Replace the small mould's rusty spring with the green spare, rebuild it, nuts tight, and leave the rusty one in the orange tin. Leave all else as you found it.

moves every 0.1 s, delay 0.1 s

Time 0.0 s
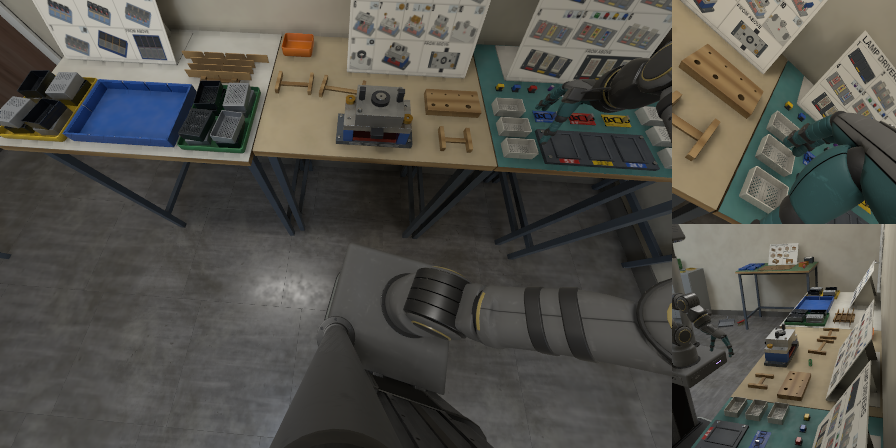C568 R612592347500600500528500596081t513490603i518589604m503590605e583552247 E516569

hold
E492490
E474466
E452438
E439421
E444427
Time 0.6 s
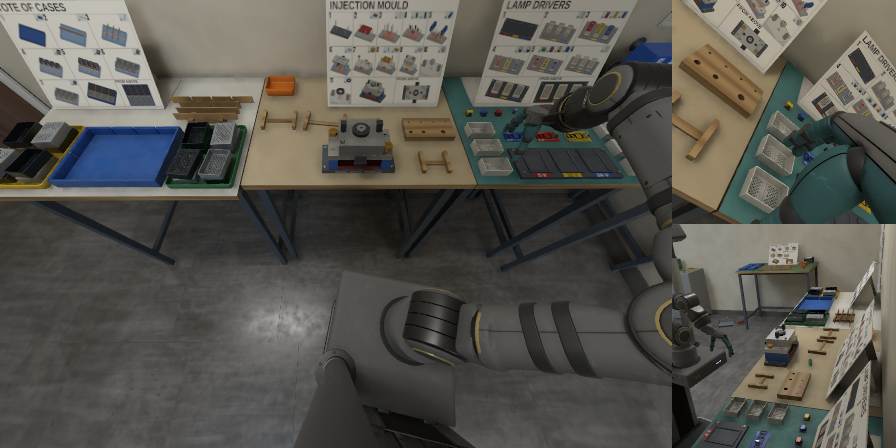C557 R594595359500600500513500599081t513490603i518589604m503590605e580555256 E507558

E463452
hold
hold
hold
hold
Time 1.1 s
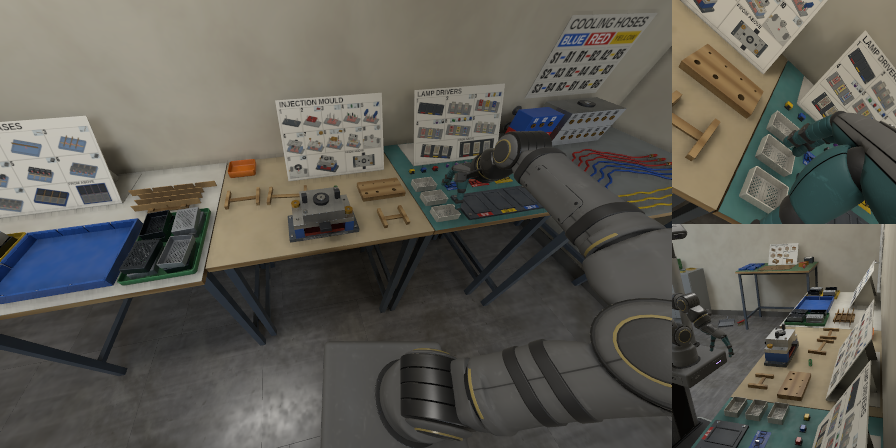C547 R577598368500600500500500600081t513490603i518589604m503590605e577558264 E500548

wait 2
R500499501
R500494501e500494500
R500487500e500486500
R500477500e500478500
R500471500e499474500
R500468501e499473501
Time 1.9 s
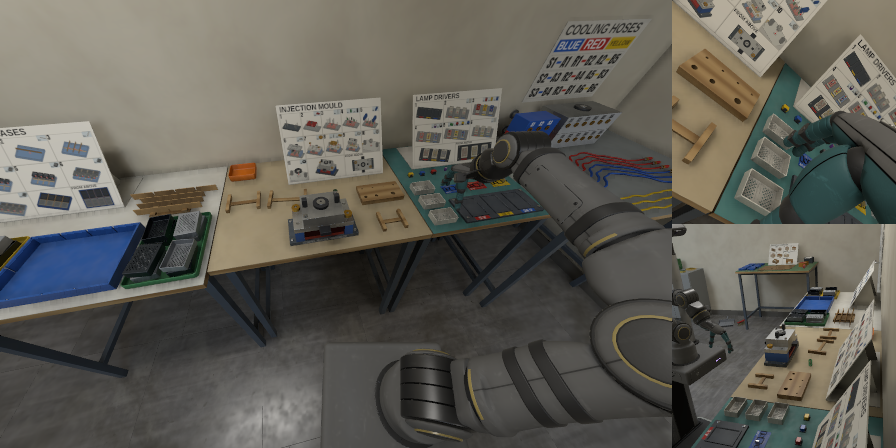C547 R577597368500600500500500600081t513490603i518589604m503590605e577558264 E500548

R500470501e499474501
R500474500e500475500
R500475500e500475500
R500475500e500475500
R500477501e500475500
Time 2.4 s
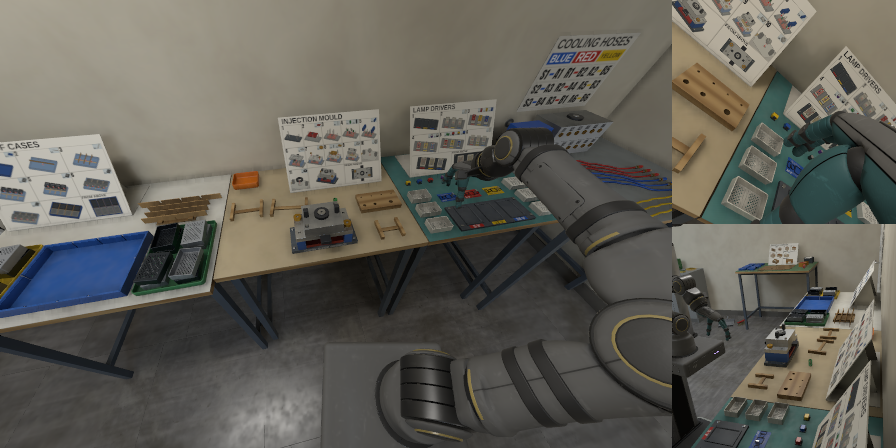C547 R577596368500600500500500600081t513490603i518589604m503590605e576557264 E500548

R500482501e501476500
hold
hold
hold
hold
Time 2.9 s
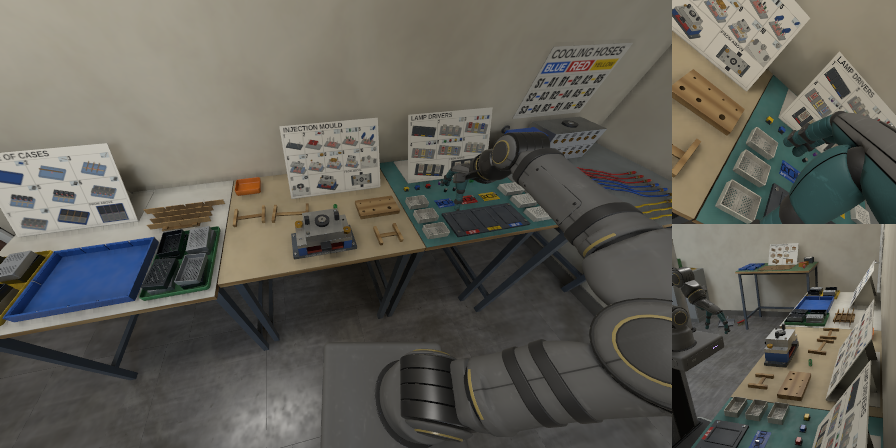C547 R577598368500600500500500600081t513490603i518589604m503590605e577558264 E500548

hold
hold
B501503502
B505512506
B510525512
R497500502 B514537518
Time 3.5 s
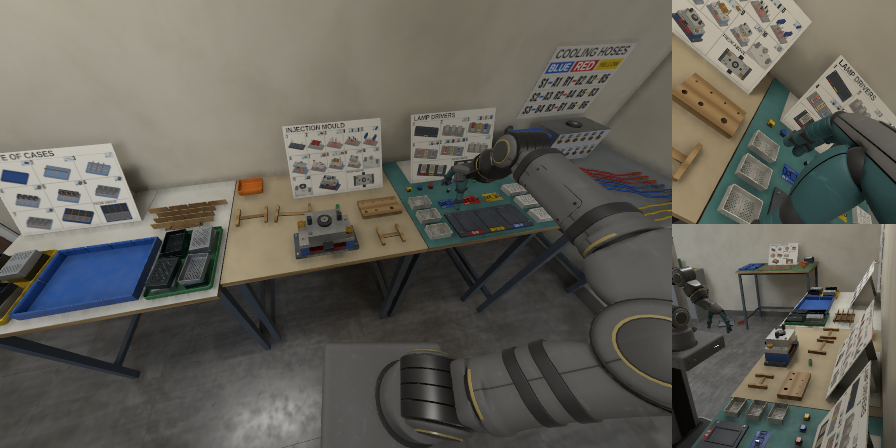C547 R577598368500600500500500600081t513490603i518589604m503590605e576558264 E500548

B518547522
B520554526
B522559529
B523562530
B523562530
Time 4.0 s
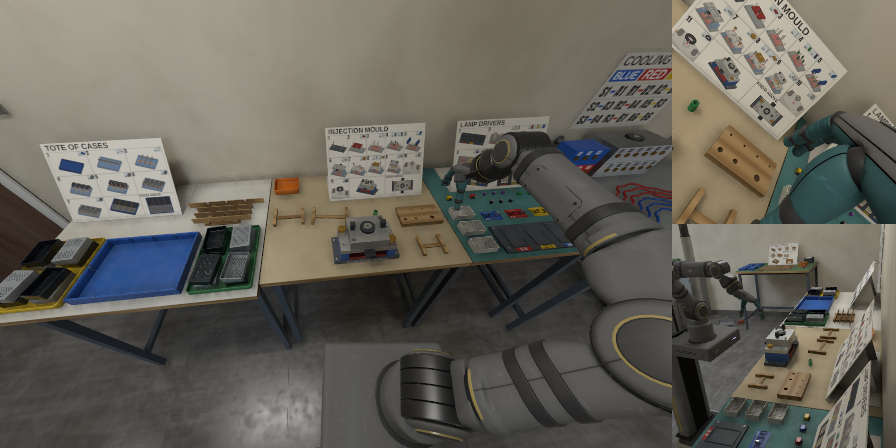C547 R577598368500600500500500600081t513490603i518589604m503590605e577558264 E500548

B521558529
B519552526
B517543521
B513533516
B508521510
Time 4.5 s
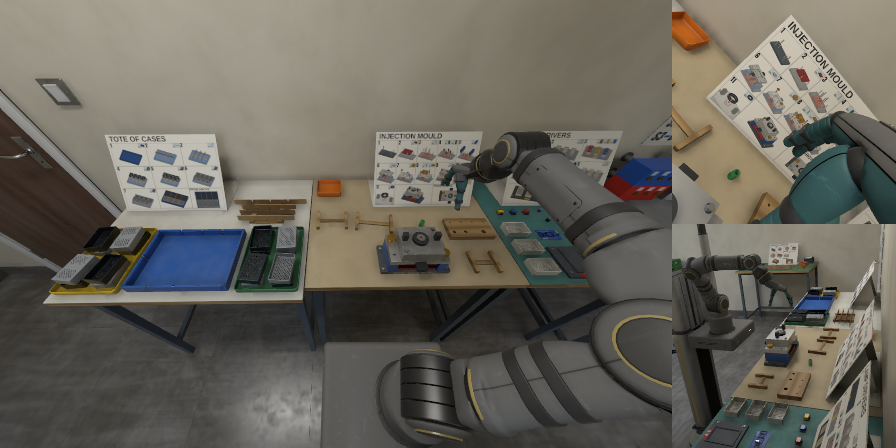C547 R578598368500600500500500600081t513490603i518589604m503590605e578557263 E500548

hold
hold
hold
hold
hold
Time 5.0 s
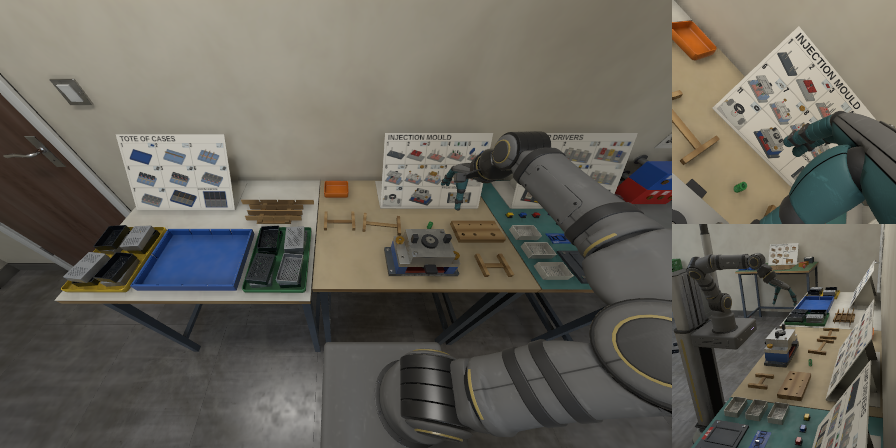C547 R577598368500600500500500600081t513490603i518589604m503590605e577558264 E500548

hold
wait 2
Ri499500500m500493500
Ri497500500m500474495
Ri496500500m501455478
Ri496500500m502455461
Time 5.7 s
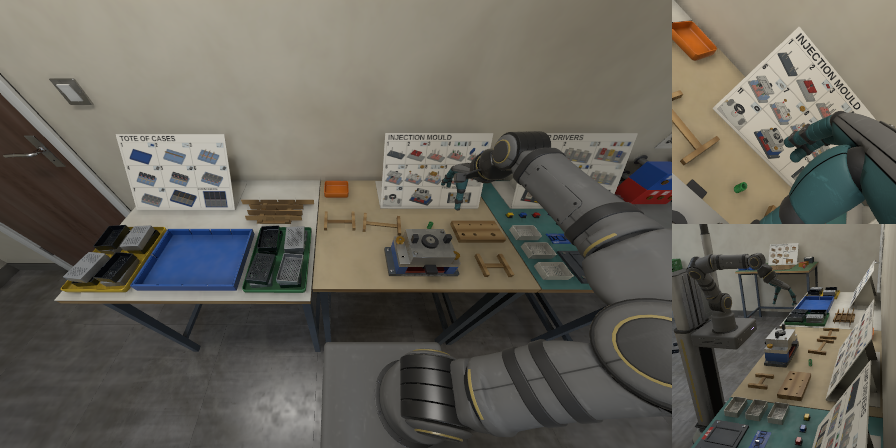C547 R577598368500600500500500600075t513490603i515589604m504565600e577558264 E500548

Rm501472462
Rm500491478
Rm501498492
Rm500499497
R500500500500499500500t500503501i500497501
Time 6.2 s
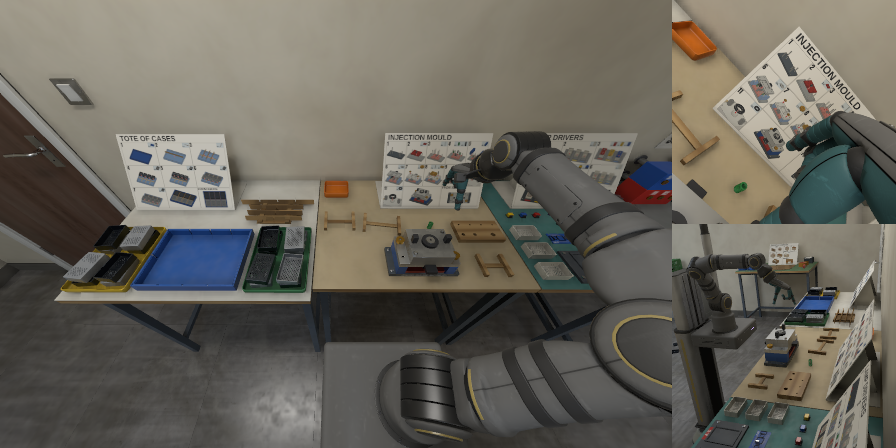C547 R577598368500600500500500600060t513489603i513588604m505537564e577558264 E500548

R500502500500496500500t500508501i500491501
R499505500500490500500t500511501i500488501
R498510499500481500500t500512501i500489500
R498514498500474500500t500511500
R498517498500469500500t500511500i500494499
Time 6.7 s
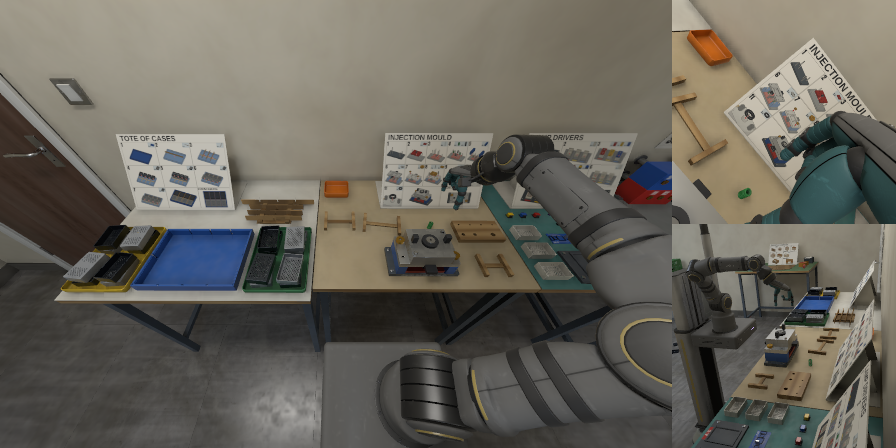C547 R577601367500600500481500598040t513503605i513573606m505536562e583562264 E500548

R498518498500467500500t500510500i500497500
R497519498500466500500t500504500i500496500
R497519498500466500500t500502500i500496500
R497519497499466500500t500502500i500496500
R497518497499466500500t501513498i501486498m500500499
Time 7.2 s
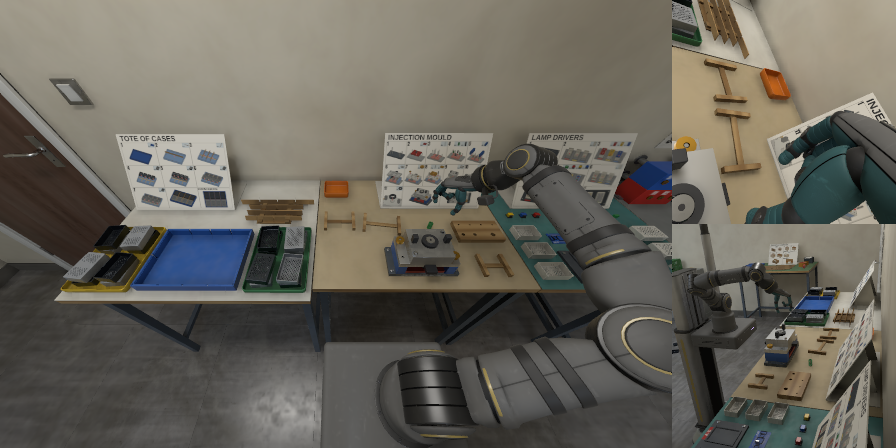C547 R576609366500600501436500577029t513511605i513568606m505536562e593576271 E500548

R497518497499466500500t500501500i500498500m501500500
R497518498500467500500t501512498i501488498m500500499
R497518498500467500500t499495500i499506500m500500501
R497518498500467500500
R497518498500467500500e496513528
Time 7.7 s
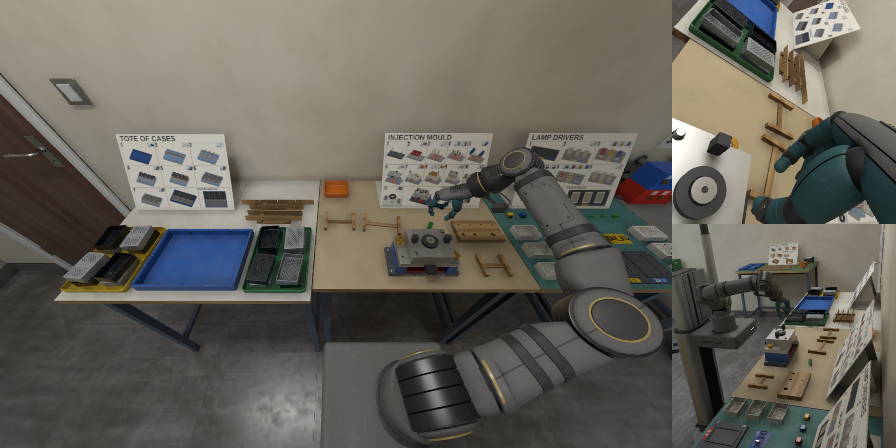C547 R574617365500600500406500535021t513516604i513563605m505536562e596586282 E500548

R497517498500469500500e493508525
R498513498500475500500e492501520
R498508498499483500500e492497513
R499503499500491499500
hold
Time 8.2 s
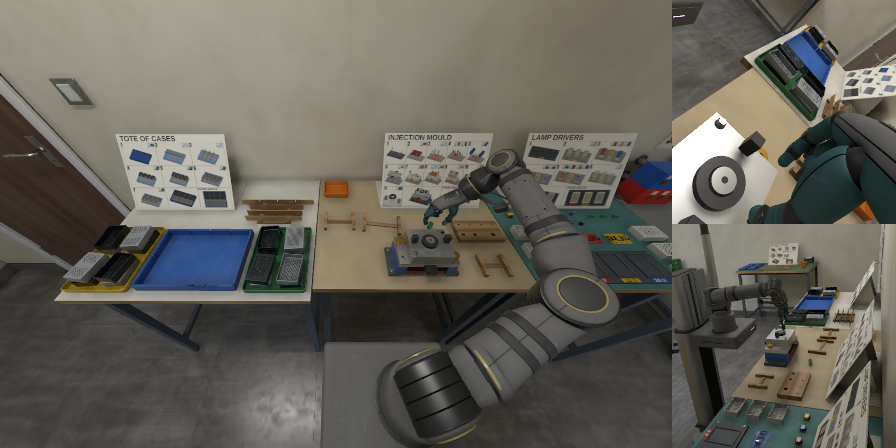C547 R573622364500600500400500501026t512513604i513566605m505536563e593587290 E500548

R500500500500499500500
hold
hold
R500504497
R499508493
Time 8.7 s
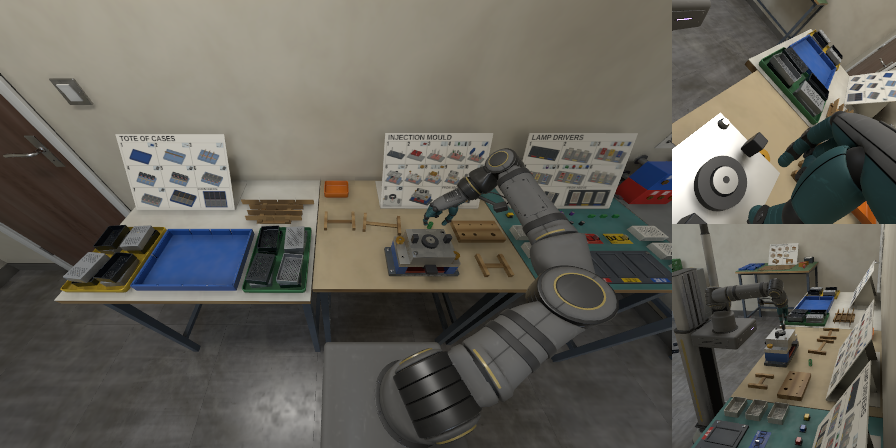C547 R573622363500600500400500500026t512513604i513566605m505536563e593587290 E500548

R499513488
R499516486
R499518489
R500519494
R500517498
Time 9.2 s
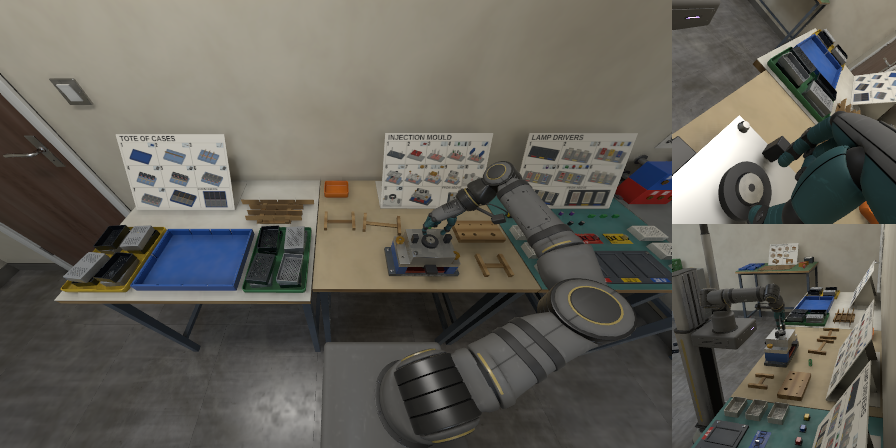C547 R573629359500600500400500500026t512513604i513566605m505536563e596589284 E500548

R500514500t500497501i500503501e500499499
R500508500t500491501i500508501e499497500
Rt500486500i500513500
Rt500482499i500516499
Rt501477496i500518497
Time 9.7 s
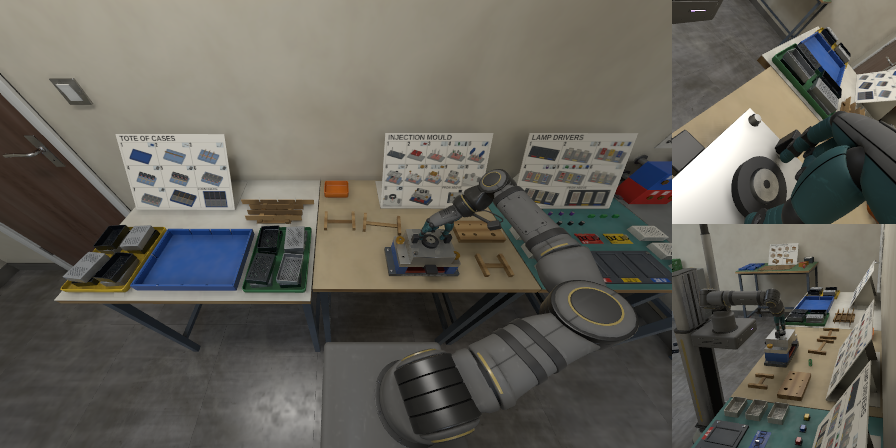C547 R573633359500600500400500500036t512507605i513573606m505536563e597588284 E500548

Rt502475494i501520496
Rt502473492i501522494
R501501500t502471490i501524492
Rt501469488i501525491
Rt502468488i501526491
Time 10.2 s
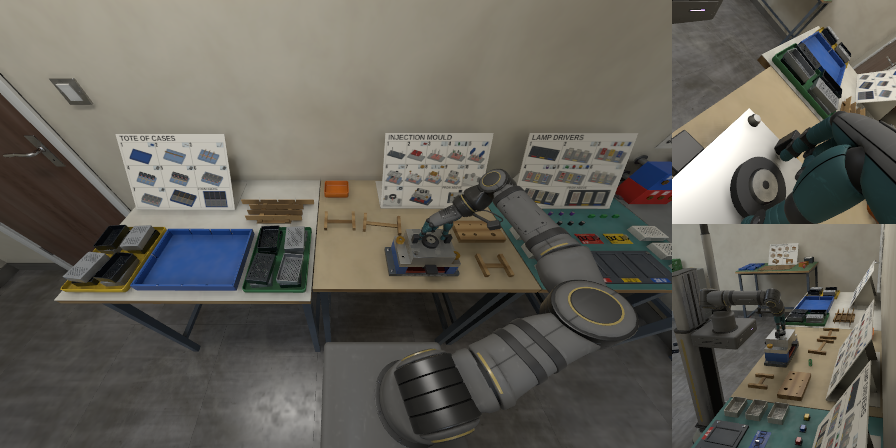C547 R573633359500600500400500500038t513505606i513574606m505536563e596588284 E500548

Rt501466487i502527491
Rt500464485i502527491
Rt502462484
Rt504460481
Rt503458479
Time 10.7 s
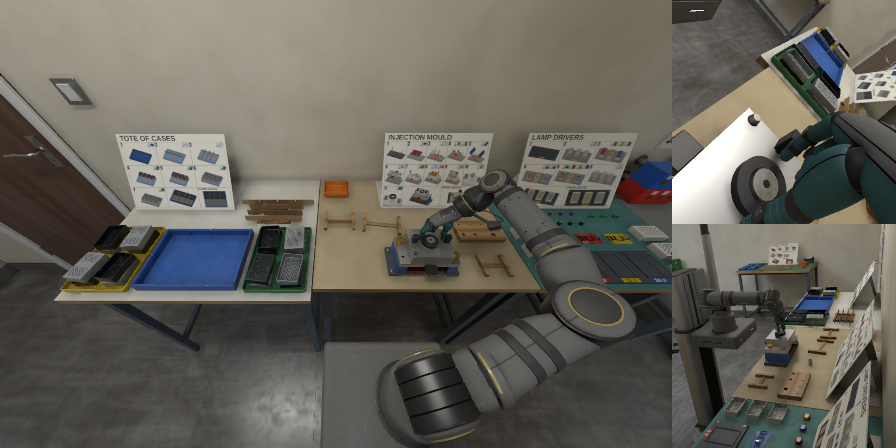C547 R573633359499600500400499500038t514504607i514573606m505536563e597589284 E500548

Rt502457478
Rt501456477i501529491
Rt502456477
hold
Rt501457478
hold
Rt502457479
hold
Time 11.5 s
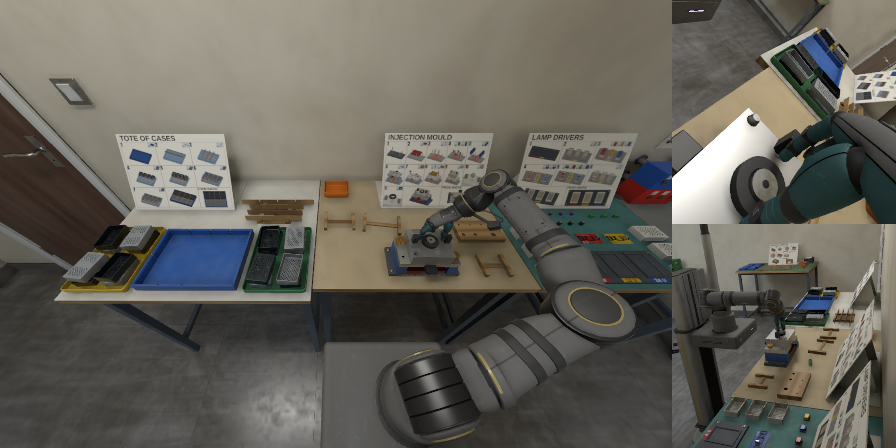C547 R573633359499600500400499500038t514504607i514572606m505536563e597589284 E500548

Rt502458479
Rt502458480
hold
hold
Rt503459481
hold
hold
Ri501529491
hold
hold
Rt503459482
Ri500528492
hold
Rt504459482
Ri500528491
hold
hold
Ri500529491
Rt504459482
Rt504458481
Ri500529490
Ri500529490
Ri500530490
hold
Rt504457480
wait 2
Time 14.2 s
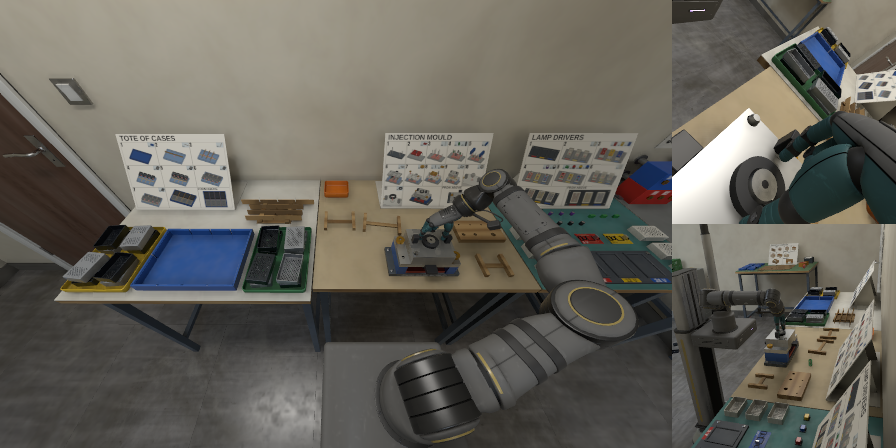C547 R573633359499600500400499500038t514504606i514573606m505536563e596588284 E500548

hold
Rt504456479
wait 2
Ri500531490
hold
Ri500531489
R502500499
R502499499t504456478
Ri500533489
R501498500
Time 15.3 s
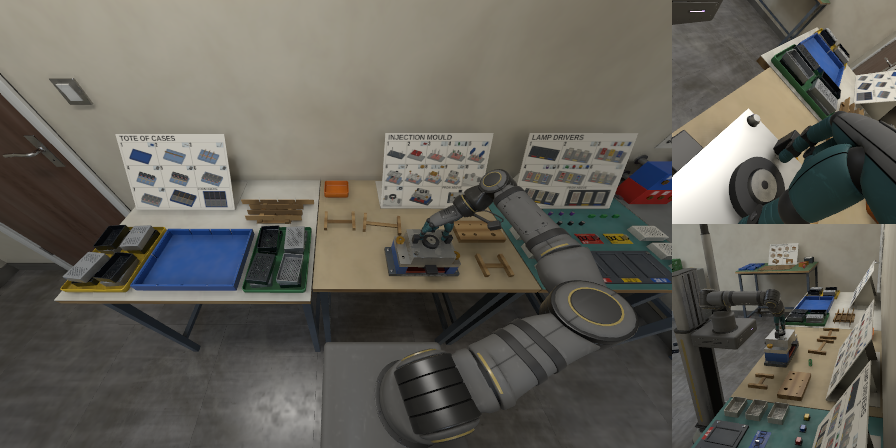C547 R573633359499600500400499500039t515503606i514572606m505536563e597589284 E500548

Ri500534489
hold
Rt504457478
Ri500533488
Ri500533488
hold
Ri499534488
Rt503457479
Rt501470489i498524495
Rt499491497i499501500
Rt498500498i499500499
Rt498502498i499496498
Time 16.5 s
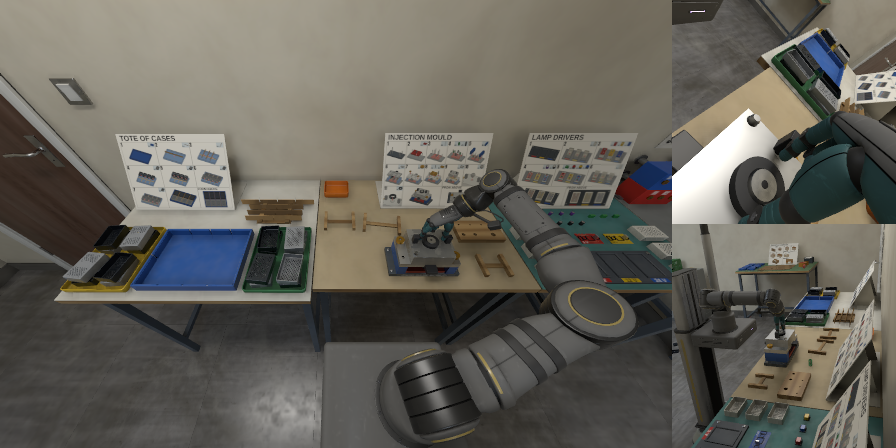C547 R573633359499600500400499500037t514504606i513571607m505536563e597588284 E500548

Rt498505499i499497499
Rt499500499
Rt499502500i500498500
Rt500499500
Rt501516498i502483497m500500499
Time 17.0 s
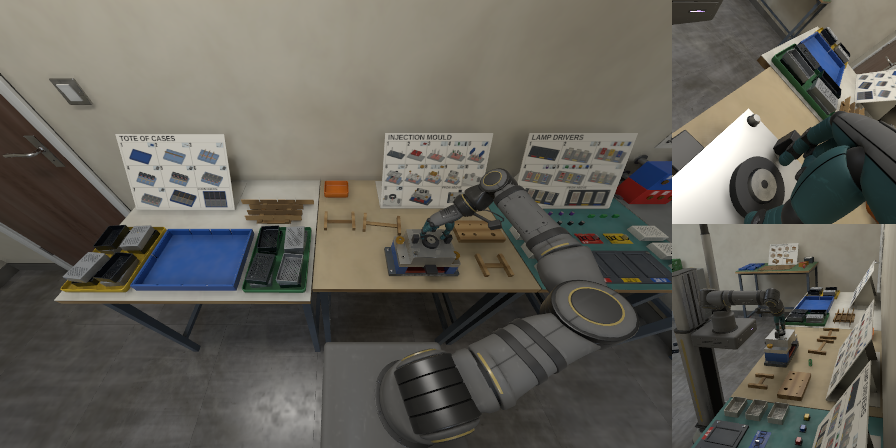C547 R573632359500600500400500500032t513508605i512568605m505536563e596588284 E500548

Rt502534492i504467490m500500497
Rt500501500i500502500m500500499
R500501500m500500501
R500502500t499489503i498515505
Rt499492501i499508501
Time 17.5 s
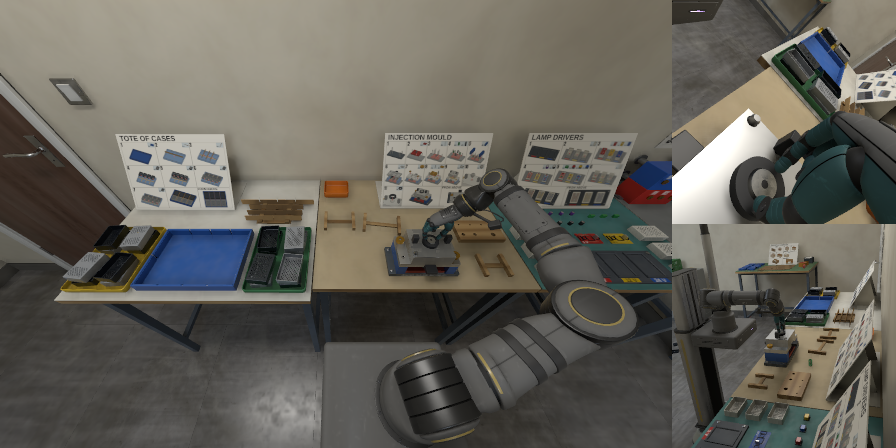C547 R573633359500600500400500500023t513515605i513564605m505536562e596588284 E500548

Rt500492500i500508500
Rt500486500i500514500
Rt500482500i500517500
Rt500481499i500518499
Rt500479497i500519497
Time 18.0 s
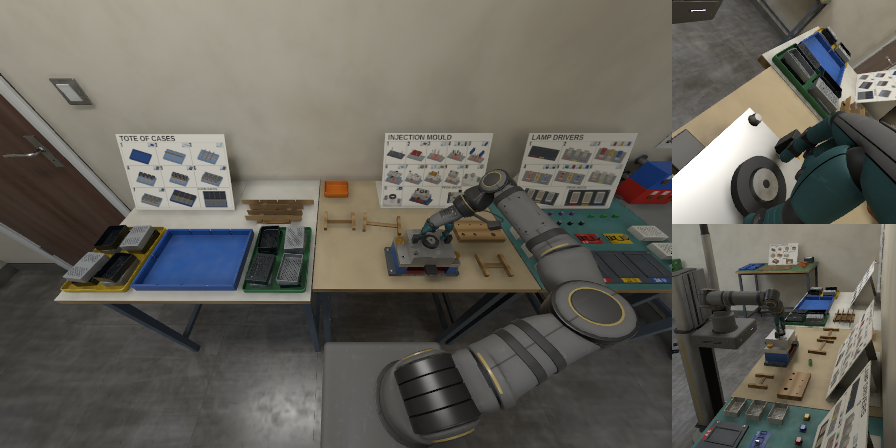C547 R573633359500600500400500500039t512505606i513575607m505536563e596588284 E500548

Rt501478494i501520494
Rt501476493i501521493
Rt501473491i501524491
Rt501471490i501526490
Rt501469488i501529488
Rt500467486i501531486
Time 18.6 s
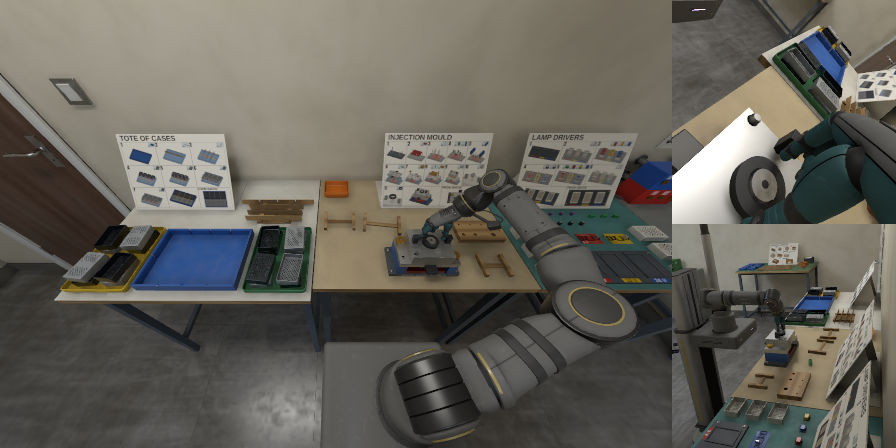C547 R573633359500600500400500500040t513504606i513575607m505536563e596588284 E500548

Rt502465486i501533485
Rt500463484i501535483
Rt501461482i502538481
Rt502460480i502540479
R500500500t502457478i502541477
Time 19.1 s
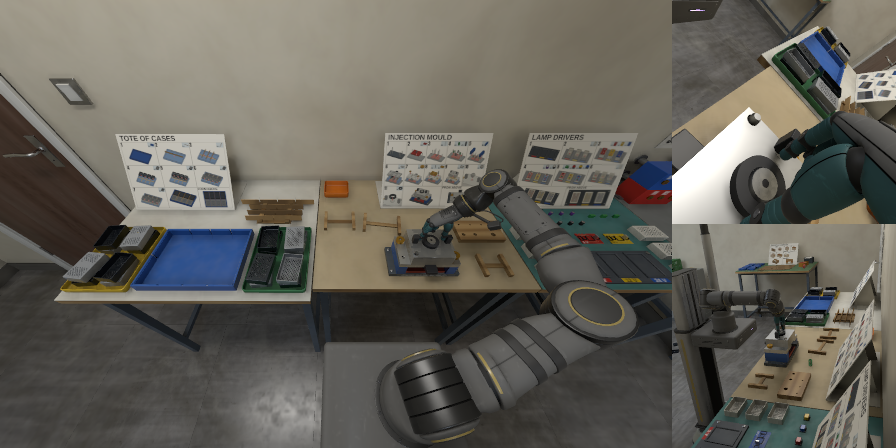C547 R573633359500600500400500500040t513504607i513576607m505536563e596589284 E500548

Rt502455477i502541477
Ri501542476
Ri501542476
Rt502456478i501542476
Ri501542476
Rt502457479
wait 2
Ri500542476
Ri500542476
Rt503457480i500542476
hold
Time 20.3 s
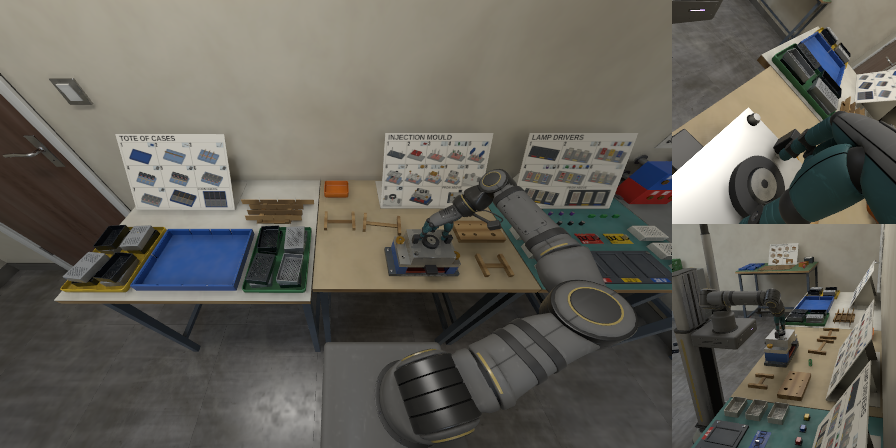C547 R573633359500600500400500500040t514504606i513575607m505536563e596589284 E500548

hold
hold
Rt503457479i500542476
Rt503456479i500542476
hold
hold
Rt504456478
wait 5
Rt504456477i499543476
Ri499543476
Ri499543476
hold
hold
Rt505456477
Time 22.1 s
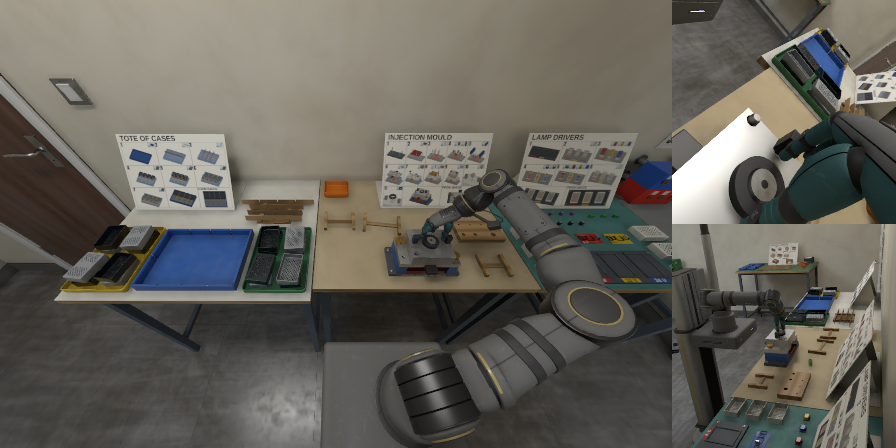C547 R573633359499600500400499500040t514503606i513575607m505536563e596589284 E500548

hold
Rt505457478
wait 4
R501501499t505458478
R501500499t505458479
hold
R501499500t504458479i500543476
Rt504459480i500543476
R501498500t503459480i500543476
R501497499i500543476
Ri500543476
Rt502460481
hold
Ri500542476
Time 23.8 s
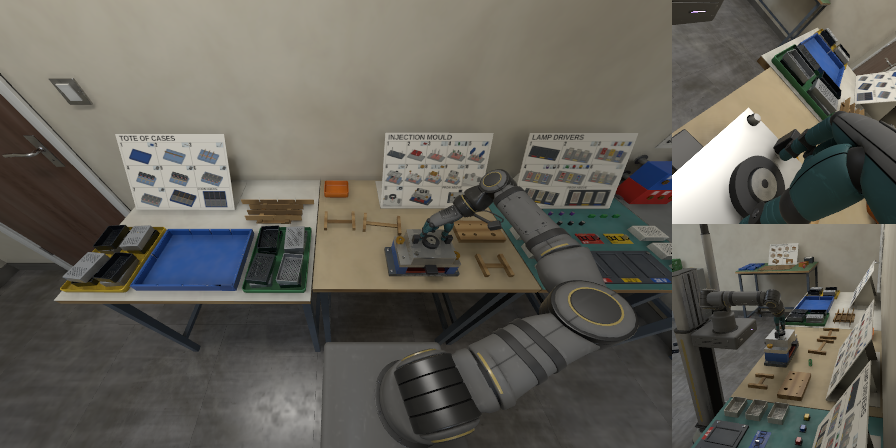C547 R573633358499600500400499500040t513504607i513575607m505536563e597589284 E500548

hold
Rt502460481
hold
Rt502460482
Ri500542476
R500497500i500542476
R499497501
R499495501i500541476
R499494501t502459481i499541476
R499492500
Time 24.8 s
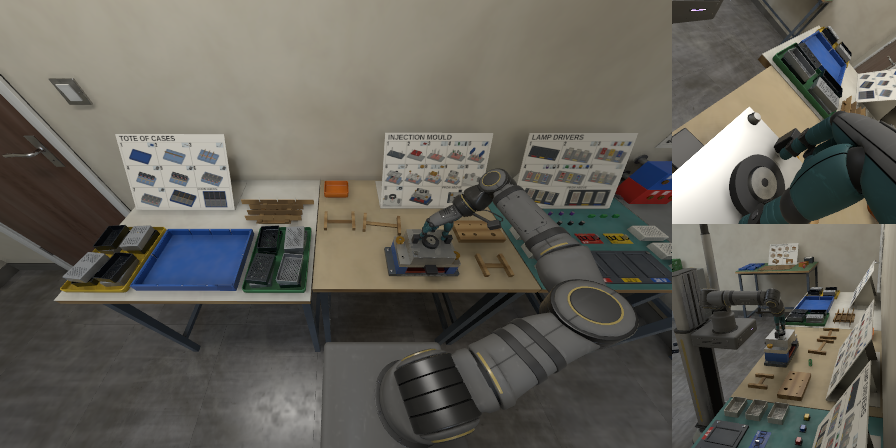C547 R573633359500600500400500500039t515505607i514576607m505536563e596588284 E500548

R499490500
R499488499
R499486500t500459480
R499485500
R500486500
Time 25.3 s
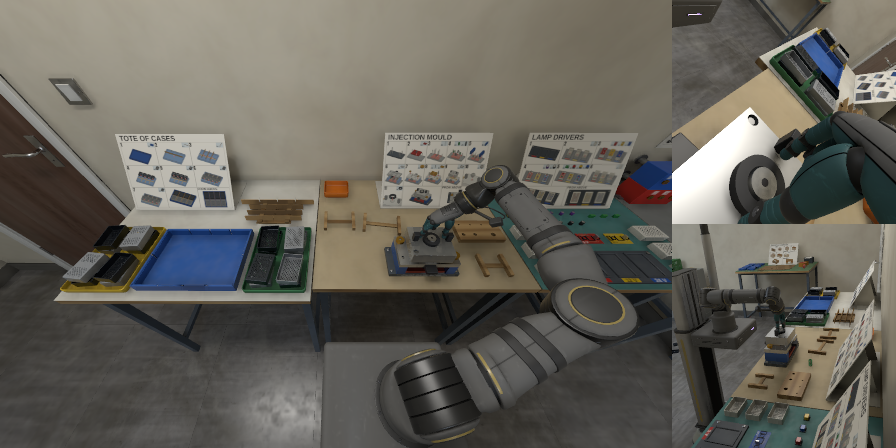C547 R573629359500600500400500500040t514504607i513576607m505536563e596587284 E500548

R500489499t500459481
Rt500460481
hold
hold
hold
hold
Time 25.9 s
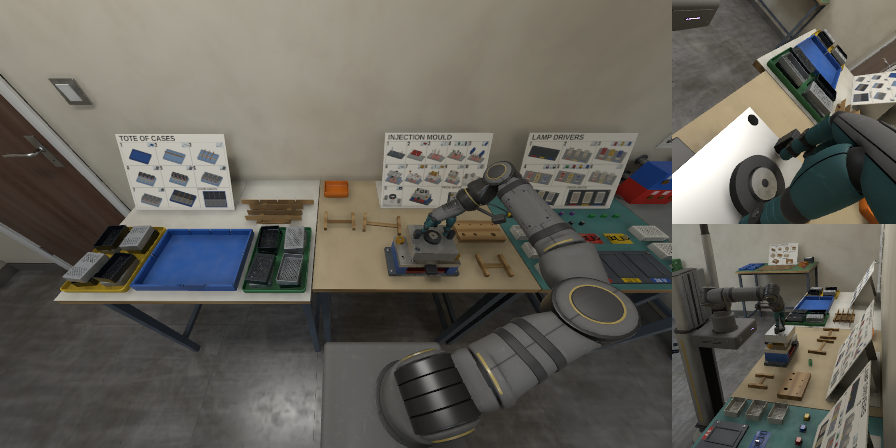C547 R573627359500600500400500500039t514504607i513576607m505536563e595587284 E500548

hold
Rt500460481
Rt500461482
hold
hold
hold
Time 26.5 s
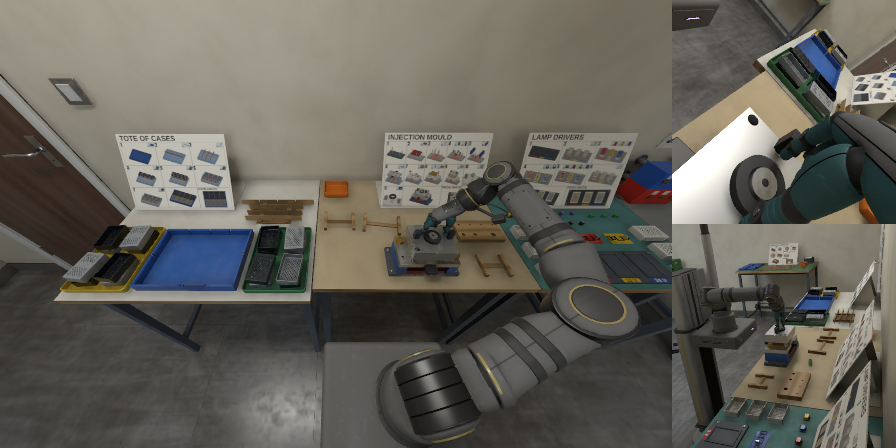C547 R573628359500600500400500500039t514504607i513576607m505536563e595587284 E500548

hold
Rt501461482
Ri500542476
Ri500542476
Ri500542476
Ri500542476
Ri500542476
Ri500542476
Rt500461482i500542476
Ri500542476
Ri500542476
Ri500542476
Ri500541476
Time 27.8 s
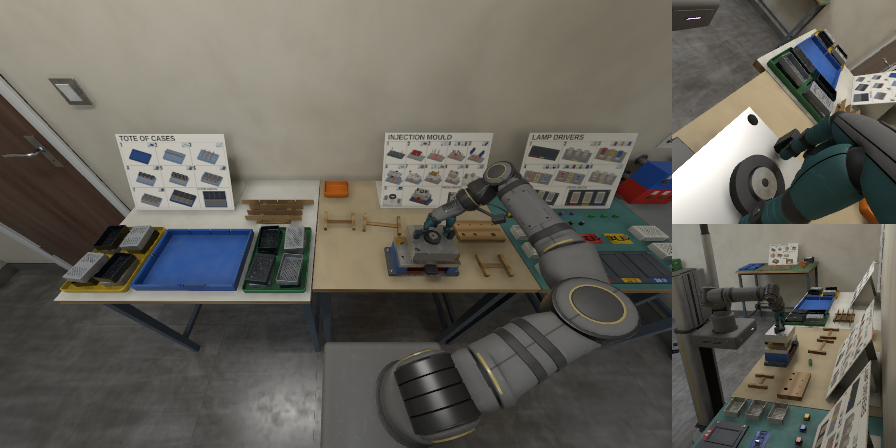C547 R573628359500600500400500500039t514504607i513576607m505536563e595587284 E500548

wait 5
Ri499541476
hold
Rt500461482
hold
hold
hold
R499493500
R499489500
R499483500t499461482
R500479500
R500477500i500542476
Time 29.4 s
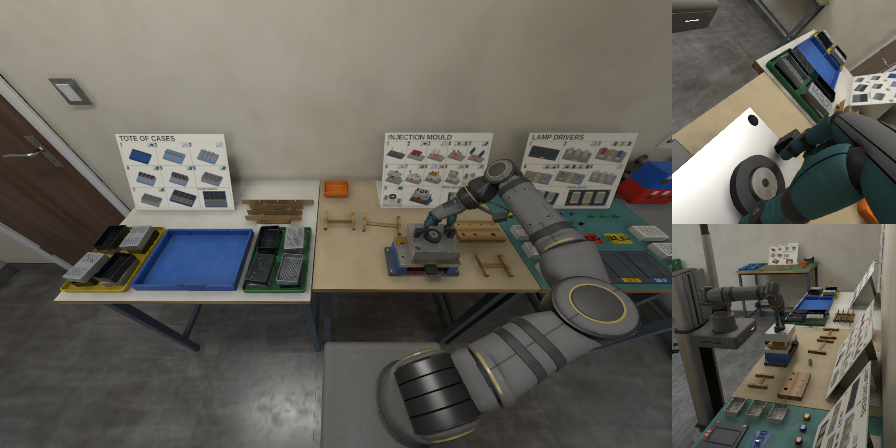C547 R573625359500600500400500500039t514504607i513576607m505536563e595585284 E500548

R499477499i500541476
R499480499
R500484499
R502489499499502500500t500461482
R504493500499504500500
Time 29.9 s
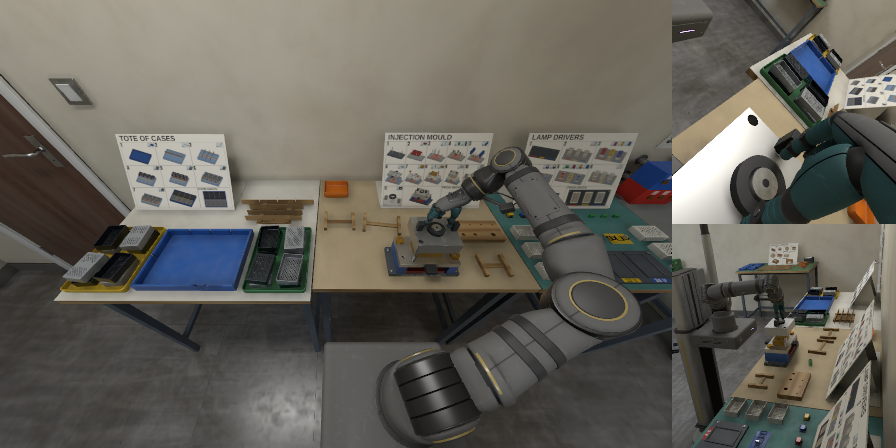C547 R573618359500600500400500500039t513504607i513576607m505536563e593583285 E500548

R509494499500507499500
R514495499500510499500
R520495498500514500500t500461482i500541476
R524495497500517500500t501461482
R527495497500519500500i500541476
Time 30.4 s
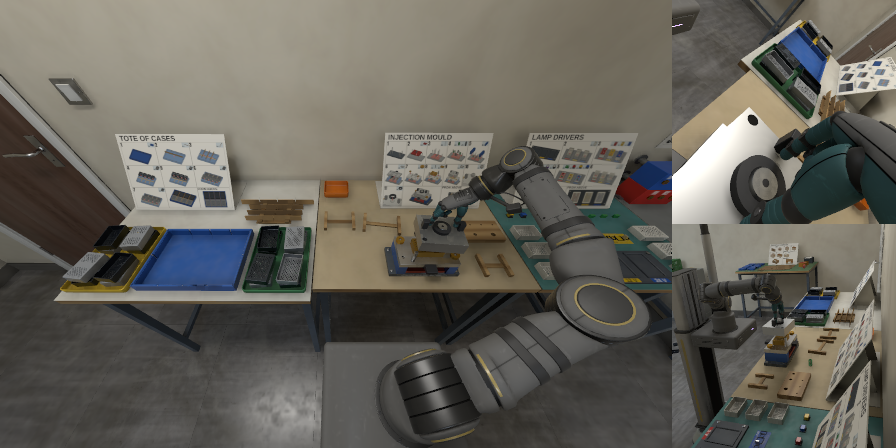C547 R578617359500600500401500514039t513504607i513576607m505536563e594582281 E500548

R527494497500520500500
R528494497500520500500
R528494498500520500500t501461482
R528494497500520499500
R527494498500520499500
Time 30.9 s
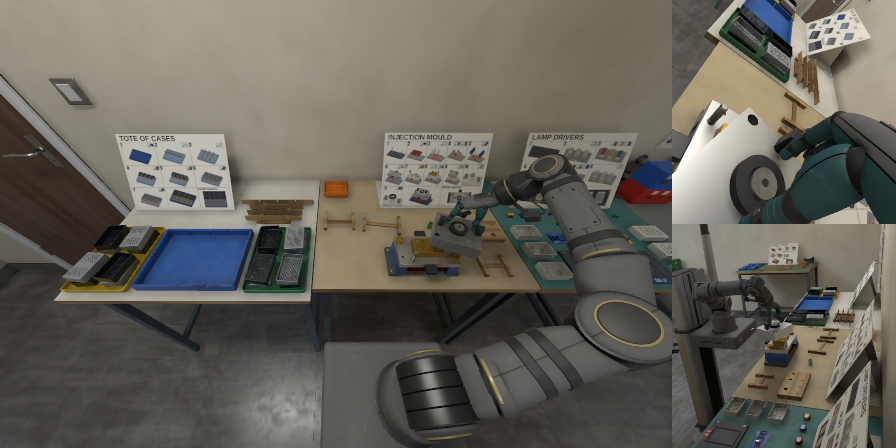C547 R591616358500600500410500543039t514504607i513576607m505536563e596581274 E500548

R528494497500520499500
R528495498500520500500
R528495497500520500500
R528494497500520500500
R527494497500520500500
